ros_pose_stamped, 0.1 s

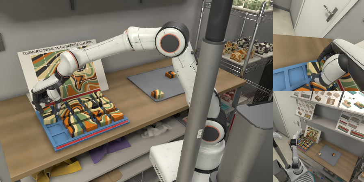R 438 587 75, 0 0 -100, 48 88 0, 31, tips 21 30 177, 22 103 178, 9 62 105, -14 57 94, -30 55 85. Base. Camera -507 507 724, 80 -29 -52, -32 -95 4
pose: {position: {x: 0.4383, y: 0.5870, z: 0.0748}, orientation: {x: -0.248, y: -0.969, z: 0.000, w: 0.002}}
gripper: {position: 0.0306}
thumb: {thumb_x: 0.0214, thumb_y: 0.0304, thumb_z: 0.1768}
index: {index_x: 0.0218, index_y: 0.1028, index_z: 0.1784}
middle: {middle_x: 0.0092, middle_y: 0.0617, middle_z: 0.1052}
ring: {ring_x: -0.0145, ring_y: 0.0572, ring_z: 0.0937}
little: {little_x: -0.0305, little_y: 0.0552, little_z: 0.0846}
base: {forward: 0.0000, left: 0.0000, turn_left: 0.000}

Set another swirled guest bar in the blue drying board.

pose: {position: {x: 0.4383, y: 0.5870, z: 0.0748}, orientation: {x: -0.248, y: -0.969, z: 0.001, w: 0.002}}
gripper: {position: 0.0507}
thumb: {thumb_x: 0.0214, thumb_y: 0.0163, thumb_z: 0.1768}
index: {index_x: 0.0217, index_y: 0.1169, index_z: 0.1783}
middle: {middle_x: 0.0091, middle_y: 0.0617, middle_z: 0.1053}
ring: {ring_x: -0.0146, ring_y: 0.0572, ring_z: 0.0939}
little: {little_x: -0.0301, little_y: 0.0552, little_z: 0.0846}
base: {forward: -0.0001, left: 0.0001, turn_left: 0.000}
